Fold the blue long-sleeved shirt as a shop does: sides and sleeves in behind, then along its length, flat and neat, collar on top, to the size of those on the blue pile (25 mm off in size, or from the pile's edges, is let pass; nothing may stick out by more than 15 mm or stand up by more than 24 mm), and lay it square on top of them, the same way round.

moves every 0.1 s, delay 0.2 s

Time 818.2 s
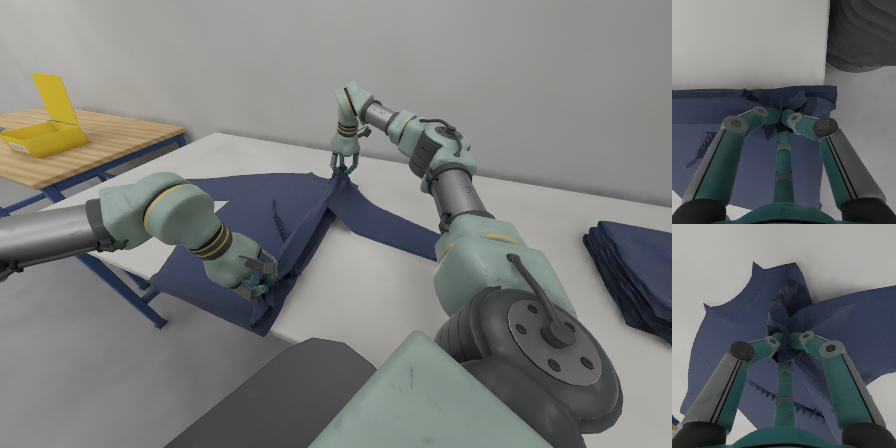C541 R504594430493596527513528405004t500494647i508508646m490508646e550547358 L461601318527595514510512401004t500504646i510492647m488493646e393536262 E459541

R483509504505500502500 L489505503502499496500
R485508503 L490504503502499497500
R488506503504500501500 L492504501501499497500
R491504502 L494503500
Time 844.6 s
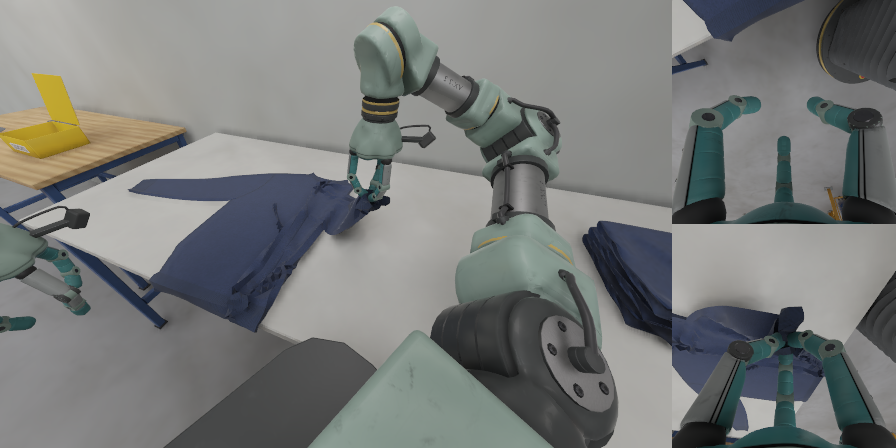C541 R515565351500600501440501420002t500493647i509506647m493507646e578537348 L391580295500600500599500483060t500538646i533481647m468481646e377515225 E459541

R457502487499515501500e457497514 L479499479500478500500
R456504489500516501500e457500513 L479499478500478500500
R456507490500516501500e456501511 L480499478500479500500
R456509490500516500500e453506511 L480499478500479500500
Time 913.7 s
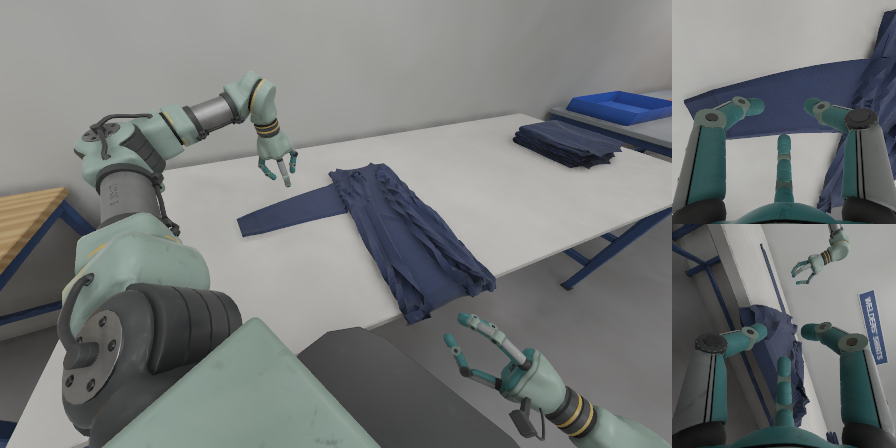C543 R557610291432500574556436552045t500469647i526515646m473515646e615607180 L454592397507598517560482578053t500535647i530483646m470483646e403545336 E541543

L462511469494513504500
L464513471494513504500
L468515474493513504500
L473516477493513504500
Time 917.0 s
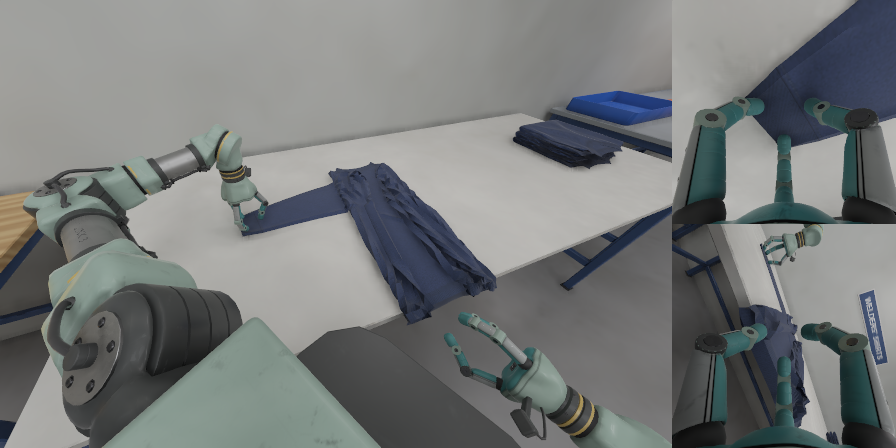C543 R559610293433500575557436551045t500469647i526515646m473515646e616607181 L432617380500600499588501547053t500535647i530483646m470483646e390561324 E541543

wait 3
Lt500495500i496502500m504502500
L501500499
L502500500
Lt500496500i497502500m504502500
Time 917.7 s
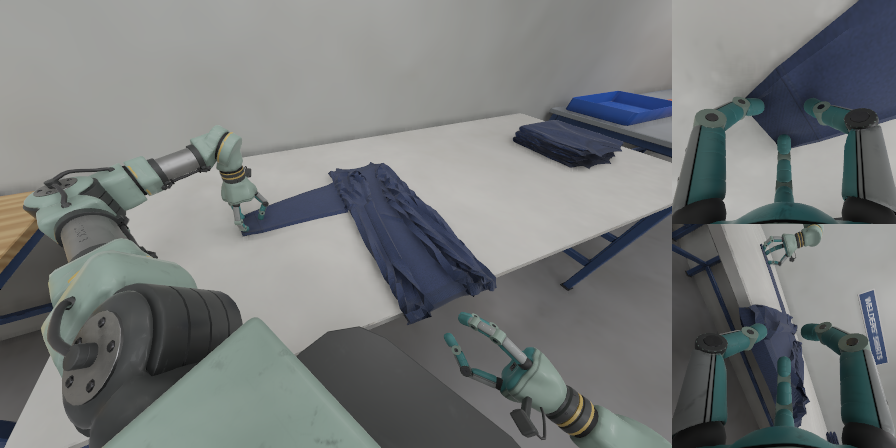C543 R559610293433500575557436551045t500469647i526515646m473515646e616607181 L432618380500600499588501547051t500534646i529483646m471483646e389561324 E541543

L502500500t500496500i497502500
Lt500496500i497502500m503502500
L502501500t500496500i497502500m503502500
L502501499t500496500i497502500m503502500
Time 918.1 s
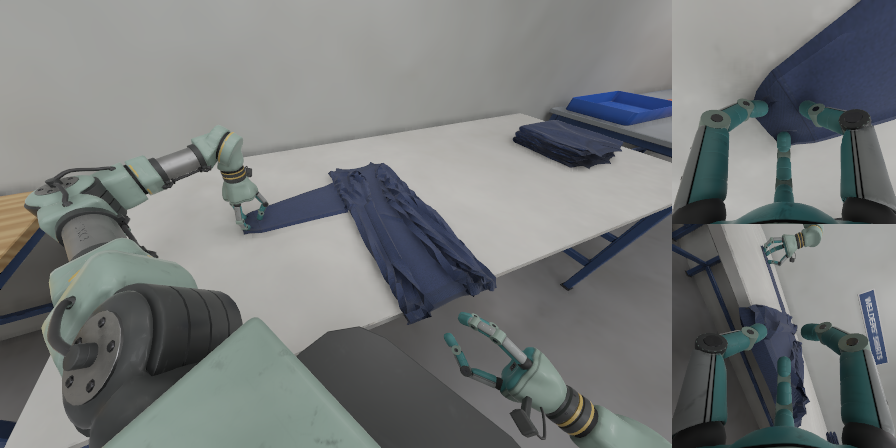C543 R559610293433500575557436551045t500469647i526515646m473515646e616607181 L433618381500600500588500547041t500528646i525485646m475486646e390561325 E541543

L502500500t500496501i497502501m503502501
L502501499t500496501i497502501m503502501
L502501500t500496500i497502500m503502500
L502501500t500495500i496503500m504503500
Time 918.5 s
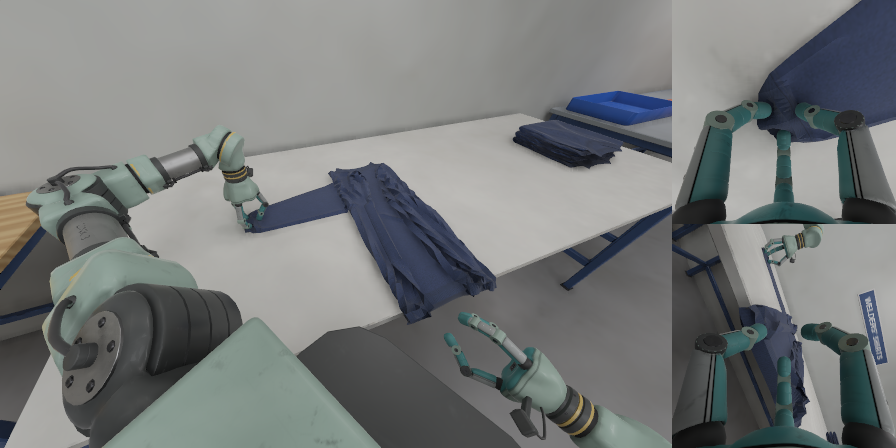C543 R559610293433500575557436551045t500469647i526515646m473515646e616607181 L433618381500600500588500547032t500523646i521487646m479487646e390561326 E541543

L502501500t500495500i496503500m504503500
L502501500t500496500i496503500m504502500
Lt500495500i496503500m504502500
L501501499t500496500i496502500m504502500
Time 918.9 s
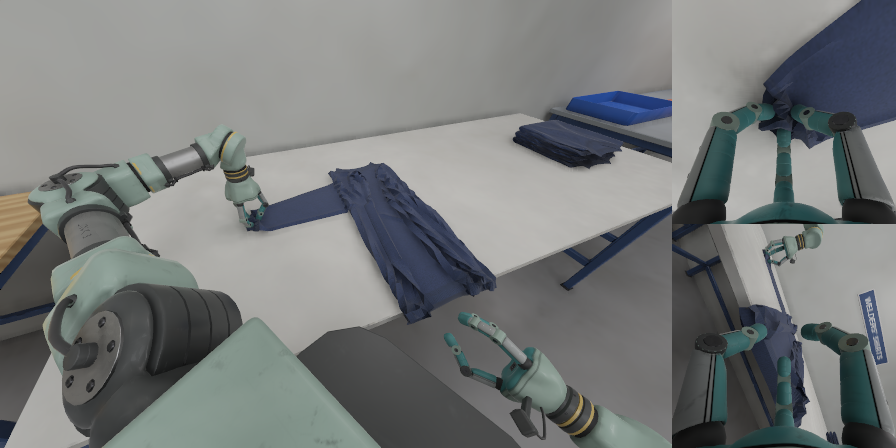C543 R559610293433500575557436551045t500469647i526515646m473515646e616607181 L434618381500600500588500547022t500517646i517490646m483490646e391560326 E541543

L501501499t500496500i496502500m503502500
L502502499t500496500i496502500m503502500
Lt500496500i496503500m503502500
L501501499t500496500i496503500m503502500
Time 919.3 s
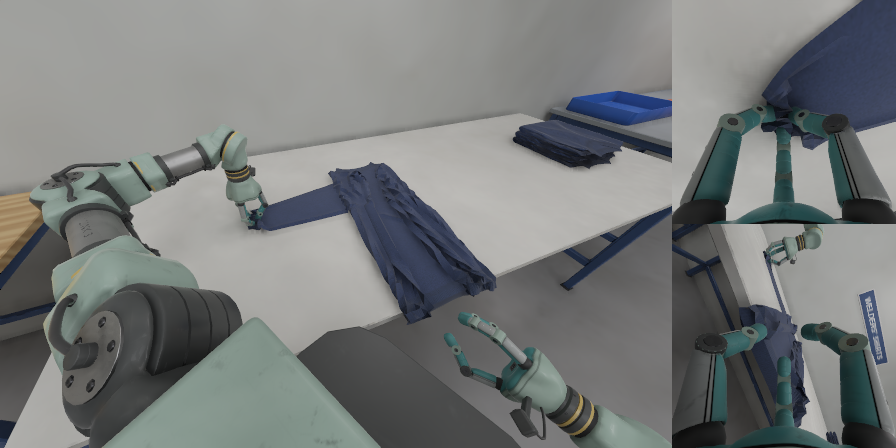C543 R559610293433500575557436551045t500469647i526515646m473515646e616607181 L435618382500600500588500547011t500512646i512492646m488492646e391560327 E541543

L500501499500500500500t500496500i496503500m503503500
Lt500495500i496503500m504503500
Lt500500499i495503500m500501500
Lt500492496i490506495m510507495
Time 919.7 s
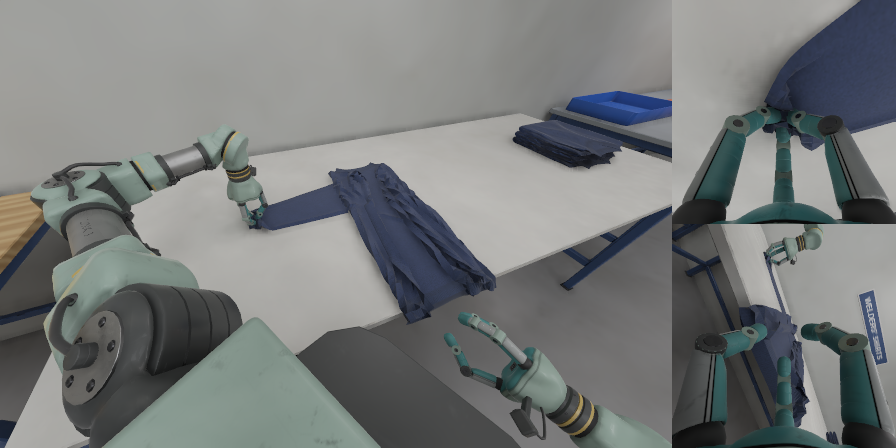C543 R559610293433500575557436551045t500469647i526515646m473515646e616607181 L435618382500600500588500547006t500509647i509494647m489493647e391559327 E541543

Lt500484491i481512487m519512487
Lt500478487i475515480m526516481
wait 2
Rt500499500i501501500m499501500
Rt500490500i508505500m492505500 L500501498
R501499499501500499500t500483500i515508500m485509500 L501500498
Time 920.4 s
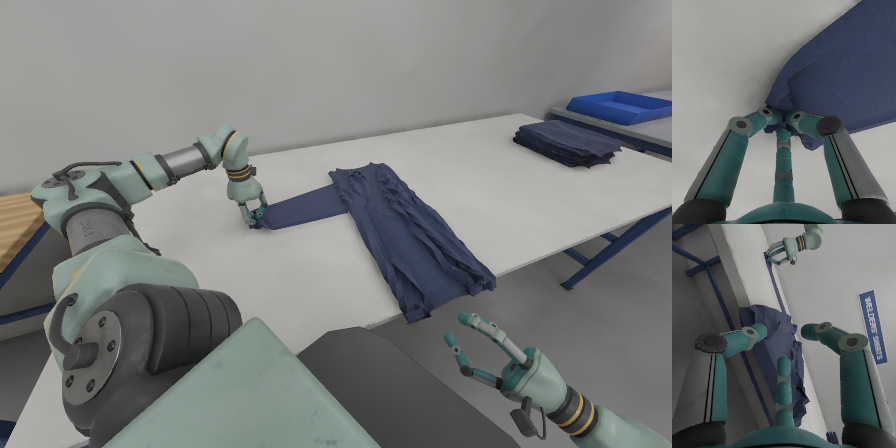C543 R559610293433500575557436551045t500469647i526515646m473515646e616607181 L435618382500600500588500547003t500508647i507495647m490494647e391559327 E541543

R501498499501501498500 L502497499
R502498499502501497500i509505500m491505500 L503495499500499500500
R503498499503501496500 L505491500
R504498498504501495500 L506488500500498500500
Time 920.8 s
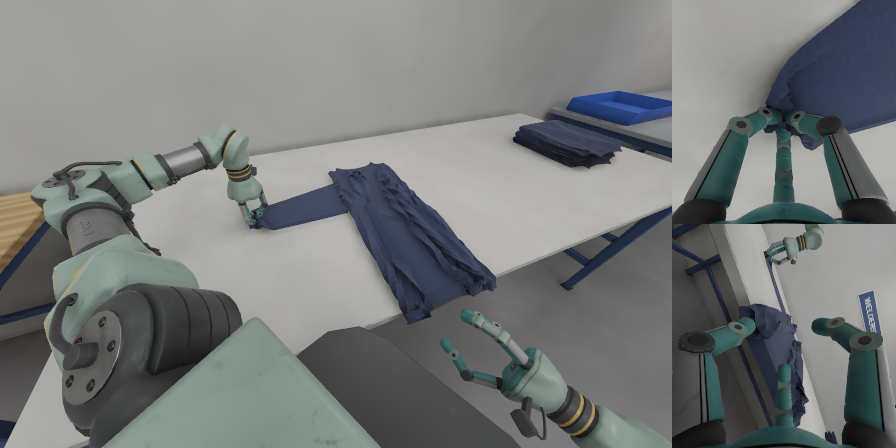C543 R559610293434500575557435550075t500454647i539522646m461523646e616607181 L436617382500600500588500547003t500508647i507495647m490494647e392559327 E541543

R505498498504501494500 L508484501
R506497498505501494500 L510482501500498500500
R506496498506501493500 L511479502
R507496498506501492500 L513478502500498500500
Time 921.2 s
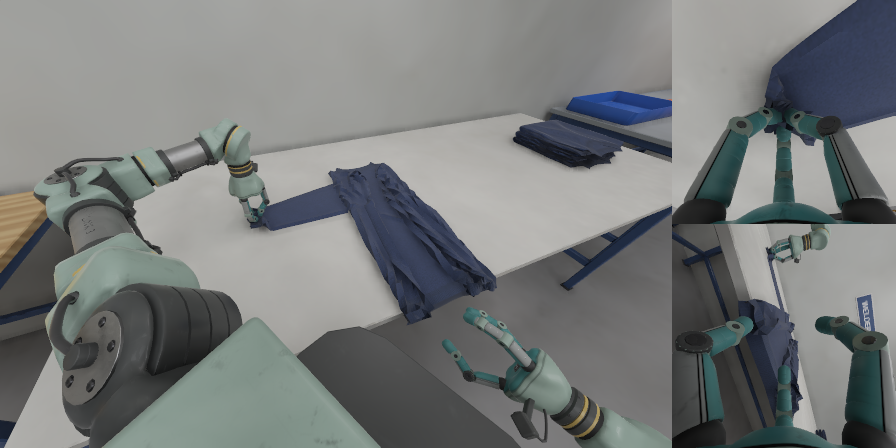C543 R561609293435501576553430547080t500452647i541524646m459524646e616607180 L438614382500600500587500549003t500508647i507495647m490494647e393558328 E541543

R507497498507501490500 L515475503500498500500
R507496498507501490500 L516474503500497500500
R508496498508502489500 L518473503500497500500
R508496498509502488500 L519472503500497500500
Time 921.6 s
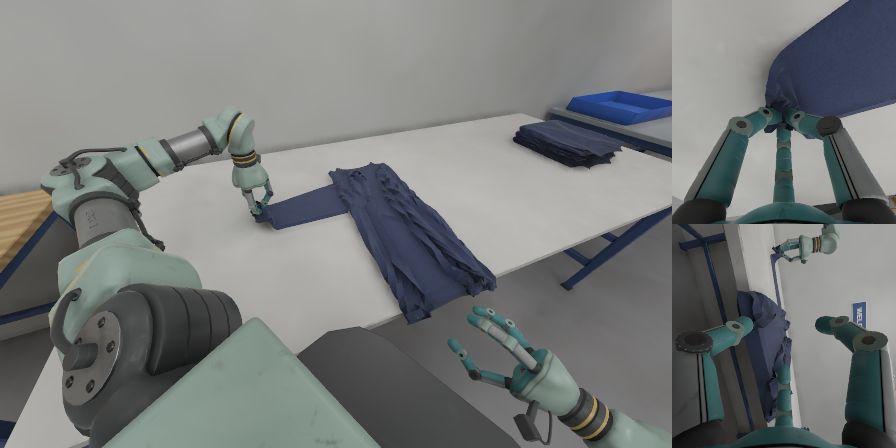C543 R563608293436502576547422541080t500452647i541524646m459524646e616606179 L442607383500600500586500551002t500508647i507495647m490494647e395555331 E541543

R509496498509502488500 L521470503500497500500
R509496498509502487500 L522469503500497500500
R509496498509502487500 L524468504500496500500e519479515
R509496498510502487500 L525468504500496500500e521475515
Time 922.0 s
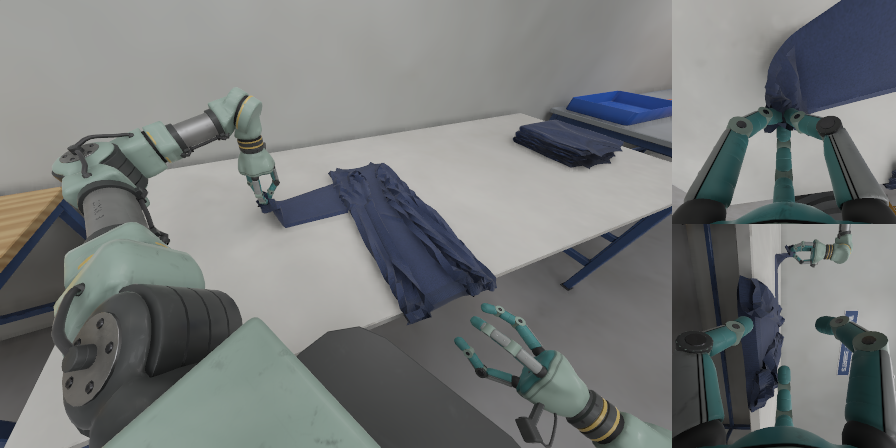C543 R566608293438503578536413532080t500452647i541524646m459524646e616605178 L448598385500600500584500554002t500508647i507495647m490494647e399551335 E541543

R508495499509502487500 L527466505500494500500e523474515
R508495499508502487500 L529465504500493500500
R508495499507502487500 L530462505500492500500
R508495499507502488500 L532460505501491500500m525515482
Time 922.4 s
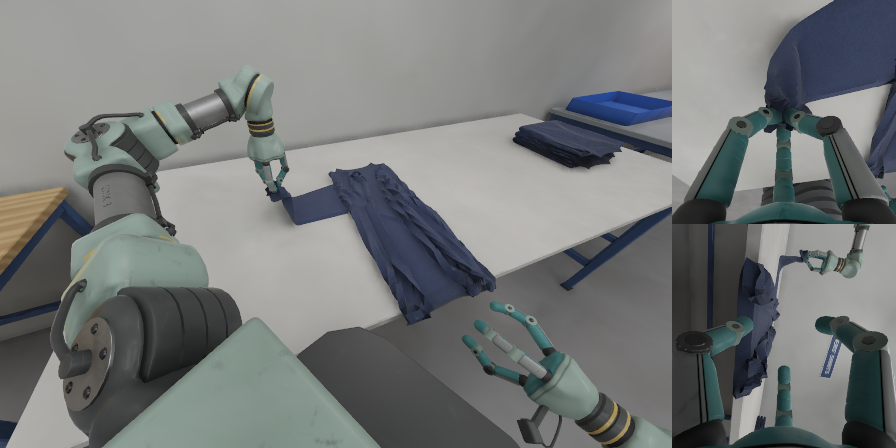C543 R566607291439504579523405522080t500452647i541524646m459524646e616604175 L453588383500600499580500560002t500508647i507495647m490494647e402544335 E541543

R507495499507502488500e499499498 L534459505501491500500
R506494499508501488500e499500498 L535458505500491500500
R506495499508501488500e500499499 L536458505500491500500
R507495499508502487500e502497499 L537459505500491500500
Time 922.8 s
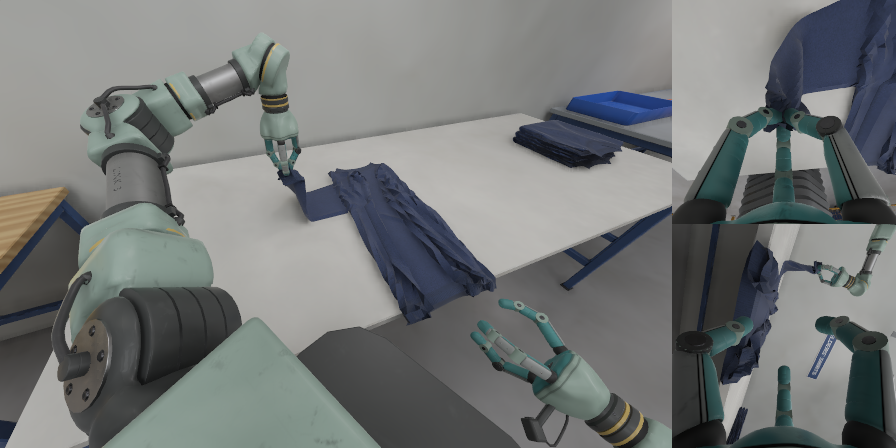C543 R569605291441506581509401514080t500452647i541524646m459524646e617602174 L463576385500600500574500567002t500508647i507496647m490494647e411535339 E541543

R507495499507502487500e502496498 L538460504500491500500
R507494499507502487500e502496499 L538462504500491500500
R507494500507502488500 L538464503501491500500
R506495500507502488500 L538467503501491500500
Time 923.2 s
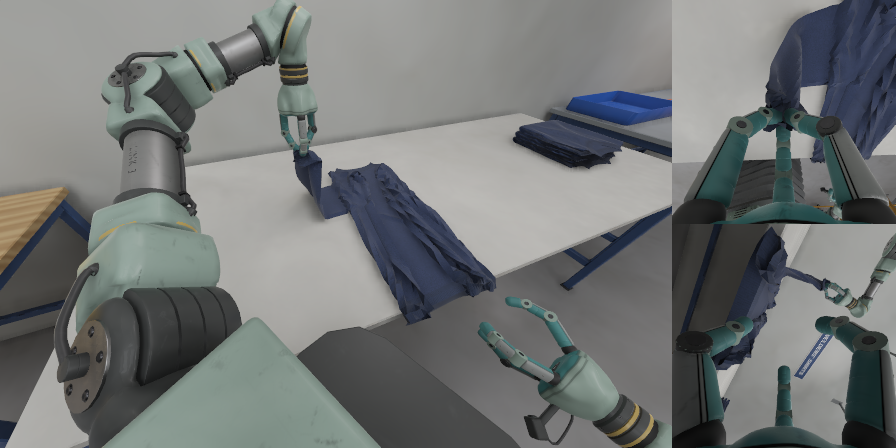C543 R571604291443508582495400506080t500452647i541524646m459524646e617602173 L476563387500600499567501574002t500508647i507496647m491494647e423526343 E541543

R506495500507502488500 L539470502501491500500
R506495499507502488500 L539474502500491500500
R507496499507502487500 L539479501500491500500
R507496500508502487500 L539484500500491500500
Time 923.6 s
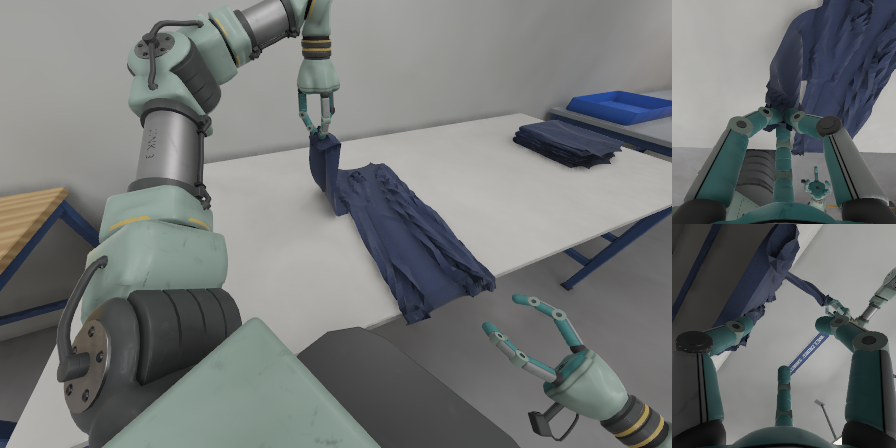C543 R573603291446509584481402498080t500452647i541524646m459524646e617600173 L488552389500600500559500581002t500508647i507496647m491494647e436517344 E541543

R507496500507502487500 L539489499501490500500
R506496500507502486500 L539493498501489500500
R507495500507502485500 L541497496500488500500
R507495501507502484500 L543498495500488499500
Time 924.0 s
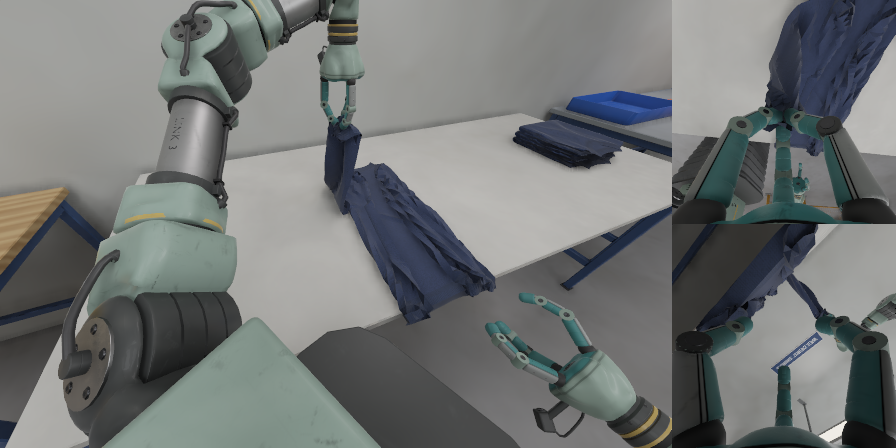C543 R576602292450509586467406491080t500452647i541524646m459524646e617599172 L501548389500600500550501587002t500508647i507496647m491493647e450513345 E541543

R508496501506502484500 L546499493500487499500
R508496501506502484500 L548499492501487499500
R508496501506502483500 L549499490501487500500
R508496501507503483500 L550499488501487500500
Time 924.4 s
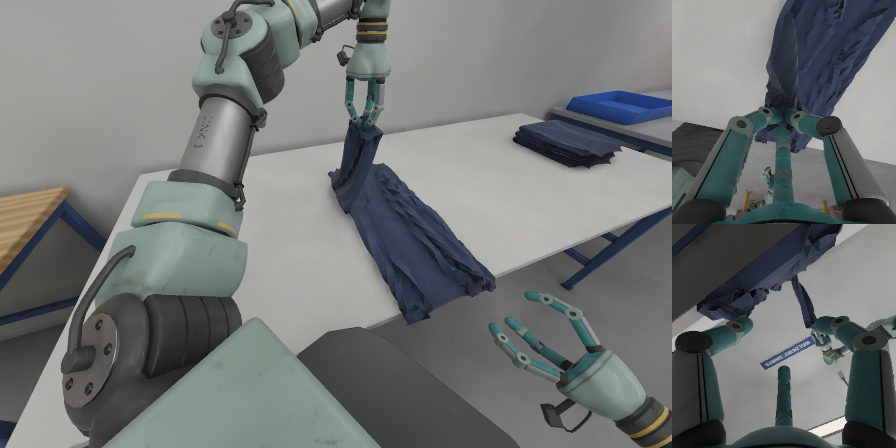C543 R578601292453511588451414485080t500452647i541524646m459524646e619597171 L515547388500600499537501593002t500508647i507496647m491493647e463512345 E541543

R507497501506503483500 L549499486500487500500
R507496501506503484500 L547499484500486500500
R507496501506502484500 L544499483500486500500
R507496502507502484500 L540499481500487499500
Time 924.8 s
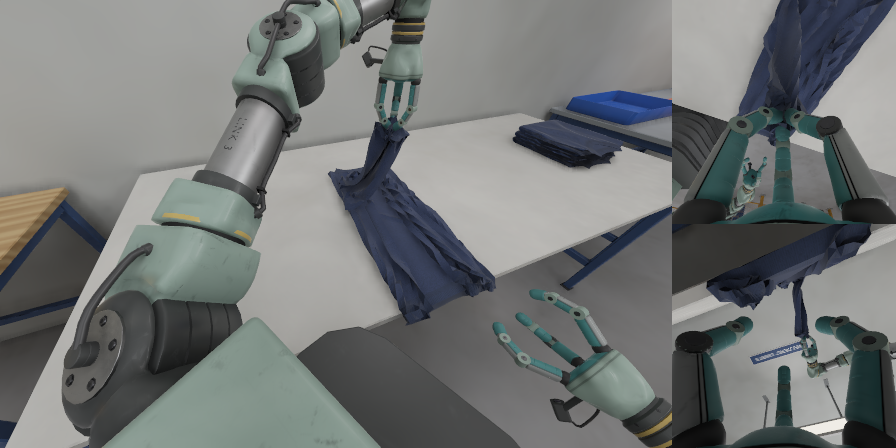C544 R584600295459513590435427481080t500452647i541524646m459524646e622593173 L535547388500600500523500597002t500508647i508496647m491493647e482512345 E541543

R507496502507502483500 L535499479500487499500
R507496502506502483500 L529499477500487499500
R506496501505502483500 L522500475500488500500
R506496501504502484500 L517502474500489500500
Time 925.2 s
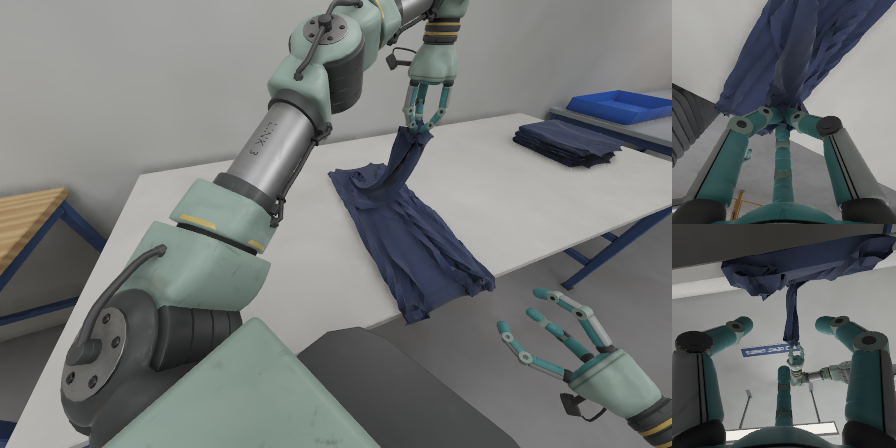C544 R586599296464514592422442478080t500452647i541524646m459524646e622592173 L548547382500600500508500600002t500508647i508496647m491493647e496512340 E541543

R506496501504502484500 L513508472500491500500
R506496501504502484500 L510513470500492500500e491513511
R506496502503502484500 L507518469500492500500
R507495502503502484500 L504523468500492499500
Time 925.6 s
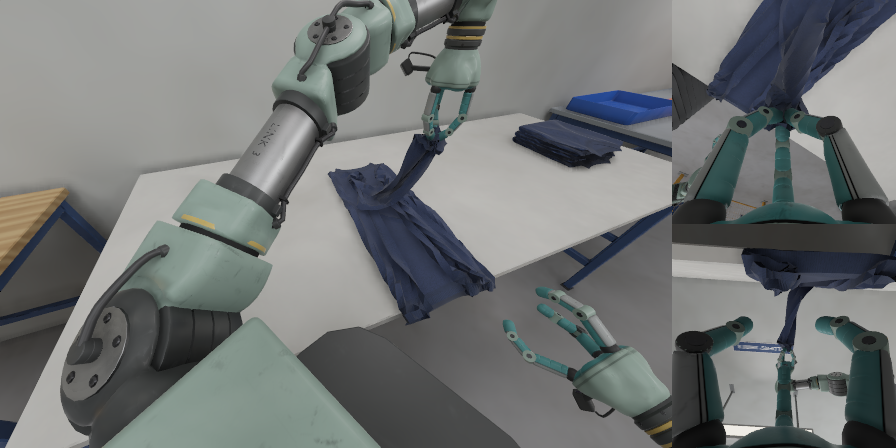C544 R589598296468515594412458477080t500452647i541524646m459524646e622592172 L555549373500600500496500600002t500508647i508496647m491493647e498513339 E541543

R507495502503502484500 L502527467500493499500
R507495501503502484500 L501531467500493499500
R506495501503502484500 L500533466499493500500
R505496501503502484500 L499534466499492500500
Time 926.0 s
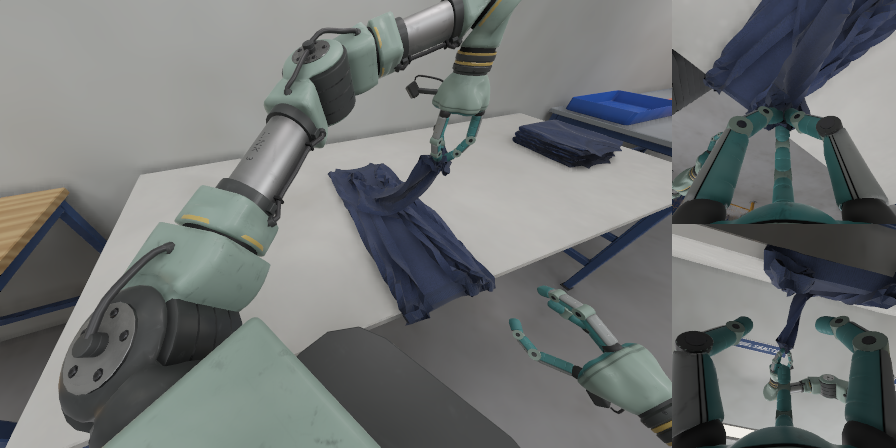C544 R592598297473517595406476478080t500452647i541524646m459524646e622593172 L557557363500600500488500599002t500508647i508496647m492493647e493519345 E541543

R504497500503502484500 L498535467499492500500
R503497500503502484500e500502502 L498534469500492500500
R502497500503502484500 L497533470500493500500
R501497500502502485500 L497531470500494500500
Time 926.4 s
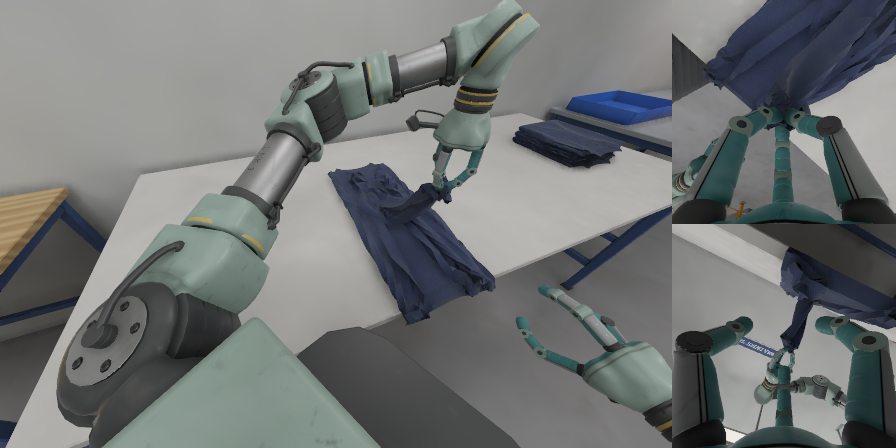C544 R594597297478519596402494479080t500452647i541524646m459524646e621594172 L557568352500600500479500598002t500508647i508496647m492493647e490528350 E541543

R500498500502502485500 L496529471499495500500
R499499500502501486500 L496528472499496500500
R499498500502501487500 L494527474499497500500
R499499500501500488500e497506503 L494527474
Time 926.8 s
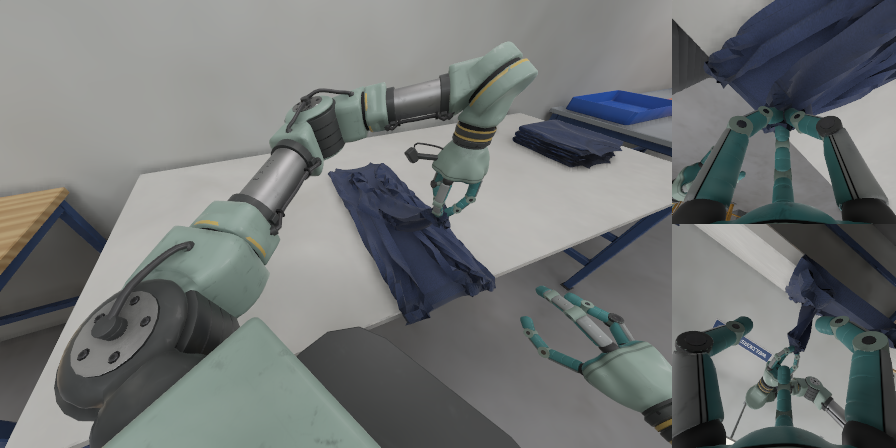C544 R595596297484519597402511481080t500452647i541524646m459524646e621595173 L557579343500600500473500596002t500508647i508496647m492493647e489537352 E541543

R499498500501500488500 L493526475499498500500
R498499500501500488500 L493525476500498500500e503526501
R498498500501500488500e497508504 L492523478500498500500e502527501
R498499500501501489500 L492522479500498500500e502524501
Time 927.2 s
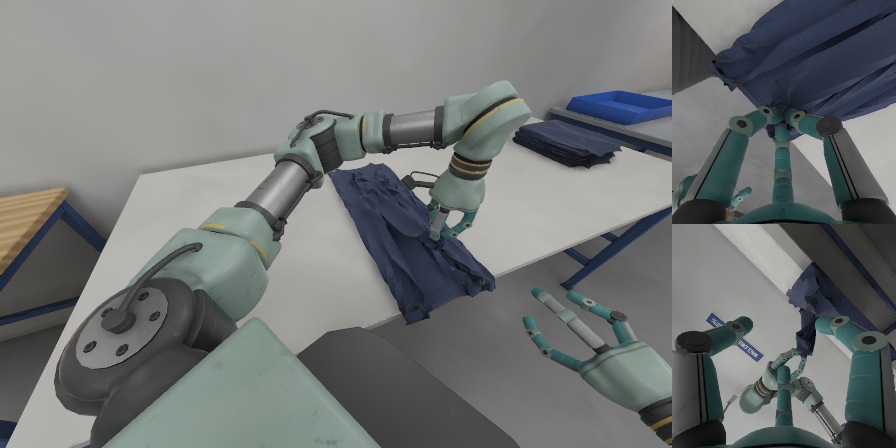C544 R595597298487520597405525482080t500452647i541524646m459524646e620596173 L555588334500600500470500595002t500508647i508496647m492493647e490546353 E541543

R498498500501500490500 L492521480e501521500
R498499500501500491500e496507503 L492520482500498500500e501520500
R499499500501500492500 L492518484
R499498500500501493500e495508503 L492516485
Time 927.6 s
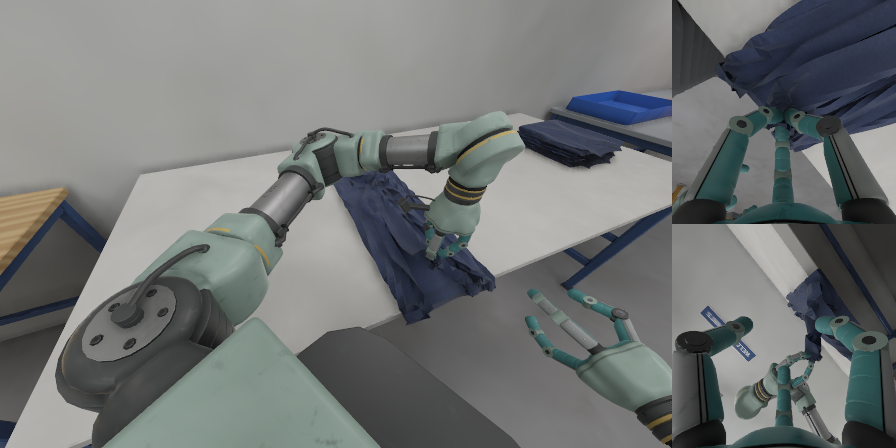C544 R595596298489520597409537482080t500452647i541524646m459524646e619599174 L553596328500600500468500595002t500508647i508496647m492493647e490553353 E541543

R498499500500501493500 L493514487500499500500
R498499500500500494500e496509503 L494512489
R498499500501500495500 L495510491
R498499500501500496500e496509503 L495507493500499500500
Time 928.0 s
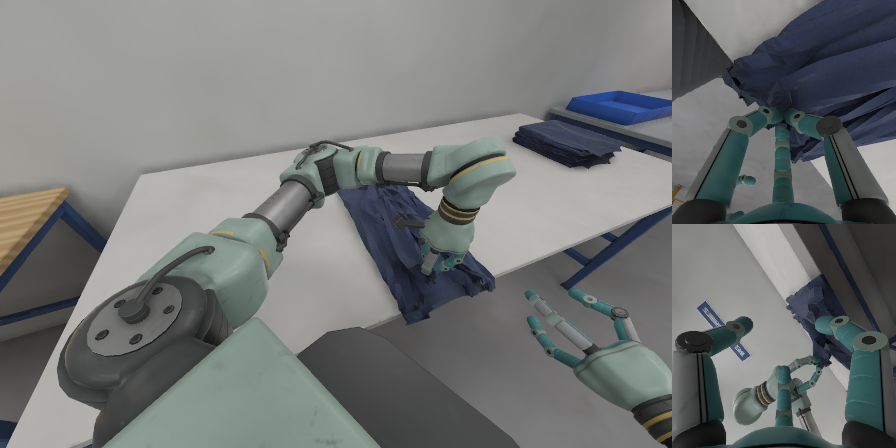C544 R595597298492521597412545483080t500452647i541524646m459524646e618601174 L551602323500600500467500594002t500508647i508496647m492493647e490559353 E541543

R499498499e495508503 L496505494
R499498499500500498500e496507502 L497503496
hold
hold
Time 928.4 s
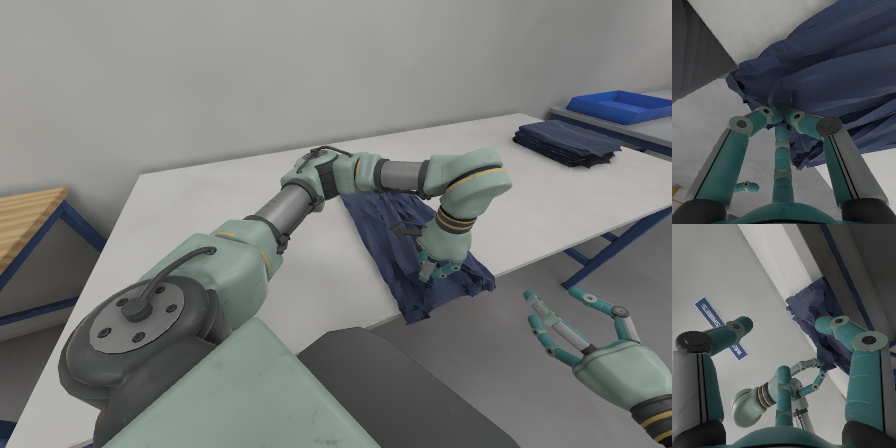C544 R595596298493520598414548483080t500452647i541524646m459524646e616603175 L550604321500600500466500594002t500508647i508496647m492493647e490562353 E541543

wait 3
R498499500
R497499501 L498499500
hold
L498499501
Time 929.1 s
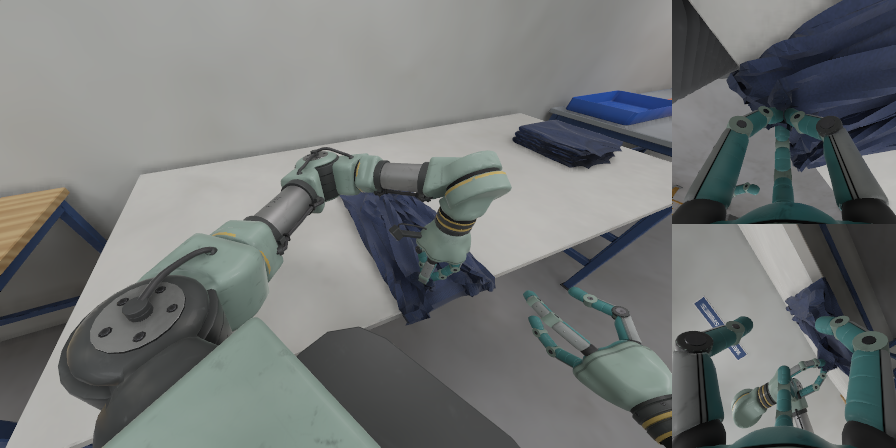C544 R595596298493521598414549483080t500452647i541524646m459524646e616605175 L550605321499600500466500594002t500508647i508496647m492493647e490563353 E541543

hold
hold
hold
L499499497
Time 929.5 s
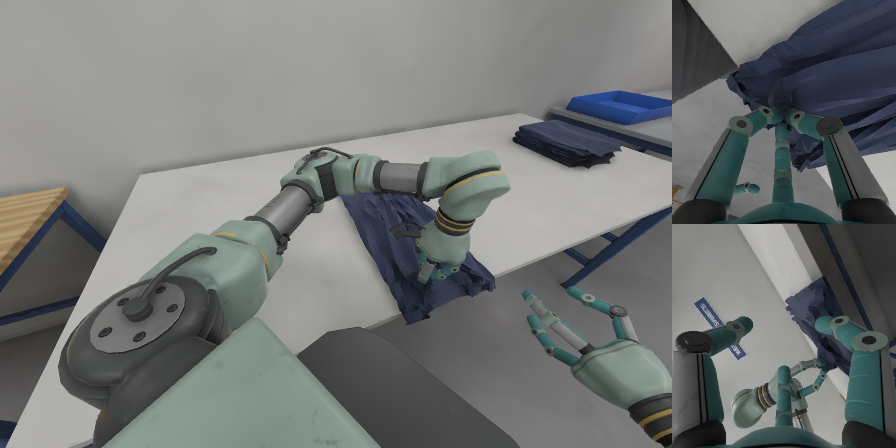C544 R595597298493521598414549483080t500452647i541524646m459524646e615605176 L549605321499600500466500594002t500508647i508496647m492493647e490563353 E541543

L499500494
L500501489500500499500
L501502486
L502504484
L503505484
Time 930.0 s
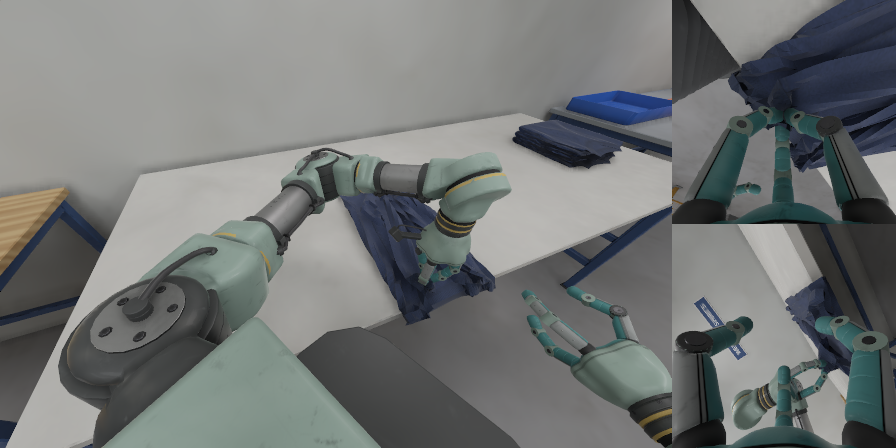C544 R595596298493521598414549483080t500452647i541524646m459524646e615605176 L549605319500600500466500594002t500508647i508496647m492493647e490563353 E541543

L503506485
L502507486e507505497
L502508487e507503497
L502509487e507502497
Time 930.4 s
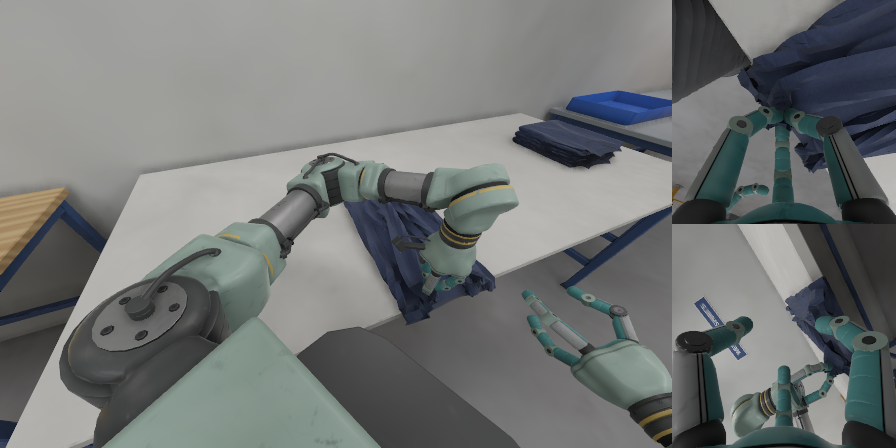C544 R595596298493521598414549483080t500452647i541524646m459524646e615605176 L551607315500600500466500594002t500508647i508496647m492493647e493565351 E541543

L502510489
L502511489
L501510492
L501507494
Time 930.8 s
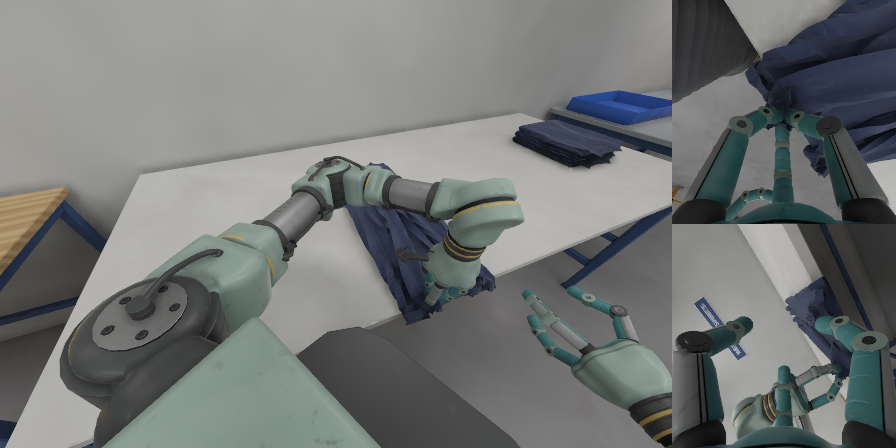C544 R595596298493521598414549483080t500452647i541524646m459524646e615605176 L552610310500600500466500594002t500508647i508496647m492493647e496566350 E541543

L500504497
hold
hold
hold
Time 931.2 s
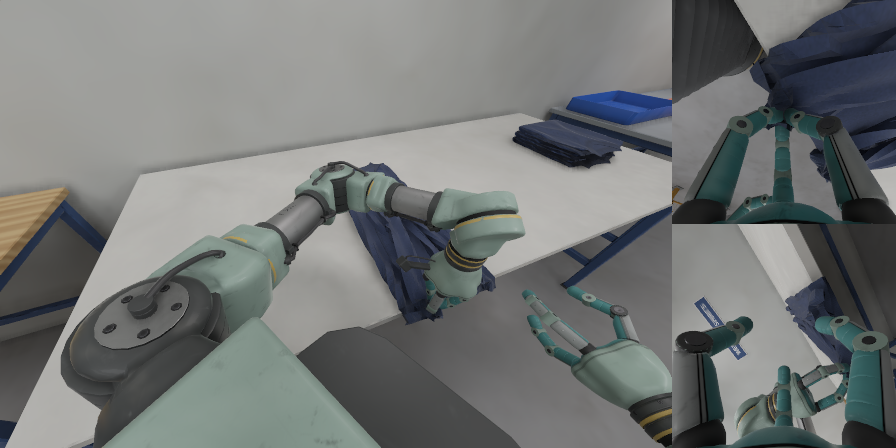C544 R595596298493521598414549483080t500452647i541524646m459524646e615605176 L552613308500600500466500594002t500508647i508496647m492493647e497568349 E541543

Lt500480488i476513482m523516483
Lt500493494i488506490m511509490
Lt500518500i514491499m486495499
Lt500537500i526484500m469484500
Lt500536501i534479501m467483501
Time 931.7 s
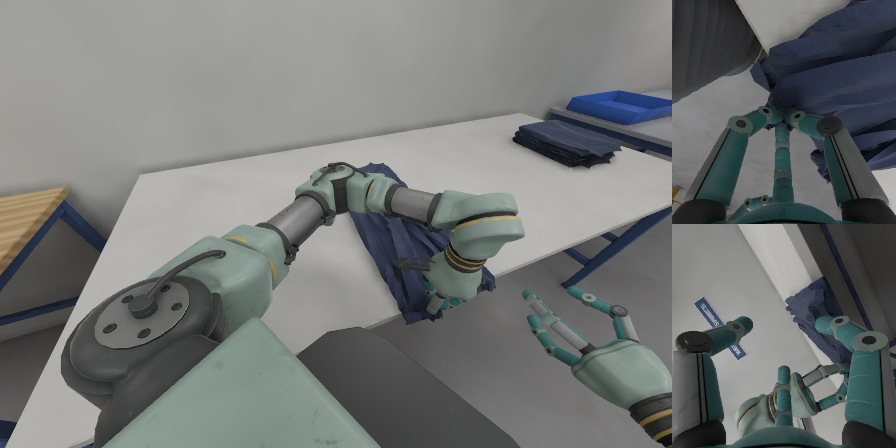C544 R595596298493521598414549483080t500452647i541524646m459524646e615605176 L552613308500600500466500594003t500509646i509496646m492493646e497568349 E541543

Lt500526500m475486501
Lt500510499i513492499m489494499
hold
Li501500500
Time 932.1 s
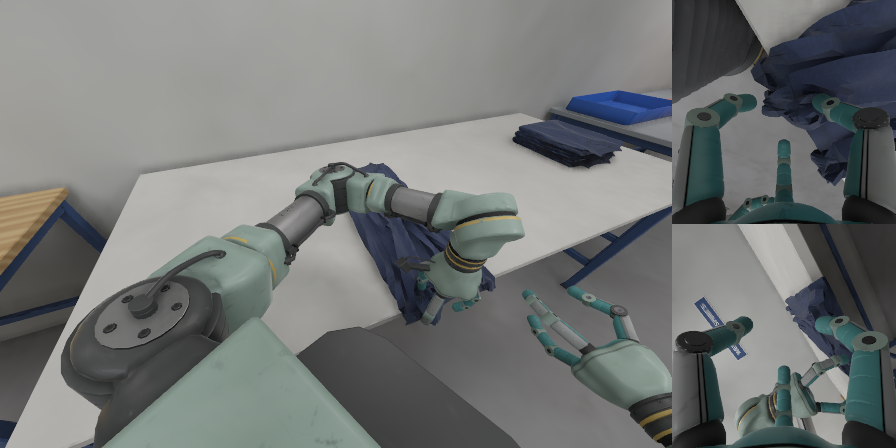C544 R595596298493521598414549483080t500452647i541524646m459524646e615605176 L552613308500600500466500594076t500547647i540477647m460477647e497568349 E541543

L499499499
hold
L499499498
L499499498
L499499498
L500499498
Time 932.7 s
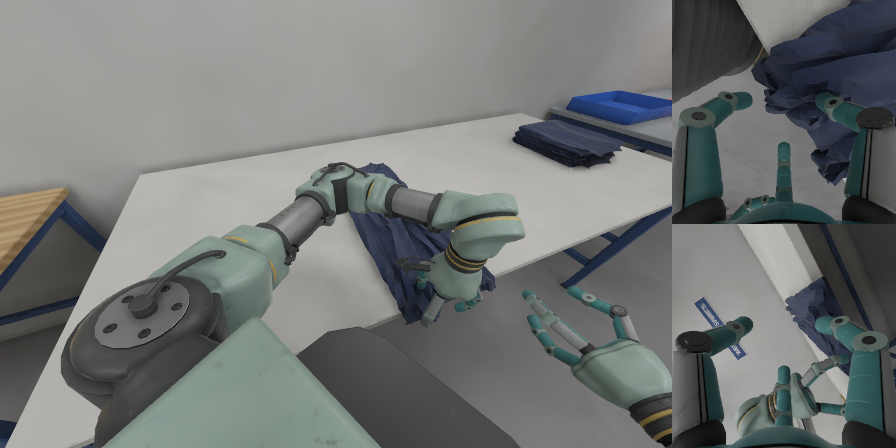C544 R595596298493521598414549483080t500452647i541524646m459524646e615605176 L552613308500600500466500594080t500548646i542476647m458476646e497568349 E541543

L500498498
L500498497
L499497497
L499496497
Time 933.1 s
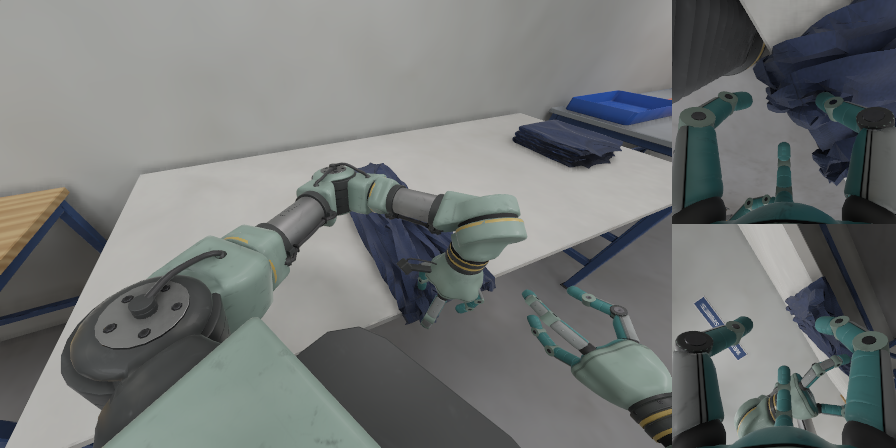C544 R595596298493521598414549483080t500452647i541524646m459524646e615605176 L553613307500600500466500594081t500548646i542476647m458476646e498568349 E541543

L499494498
L500492498
L500489497
L500486497
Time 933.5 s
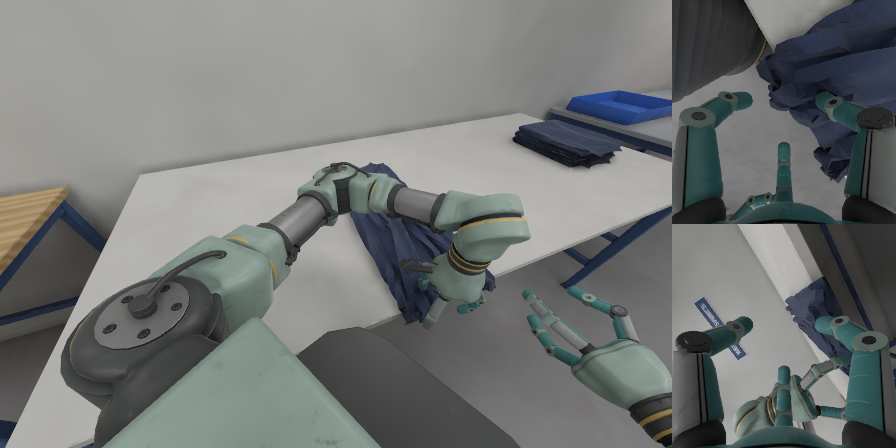C544 R595596298493521598414549483080t500452647i541524646m459524646e615605176 L553612307500600500466500594081t500548646i542476647m458476646e499568349 E541543

L500482496
L500479495
L501476494
L501475494
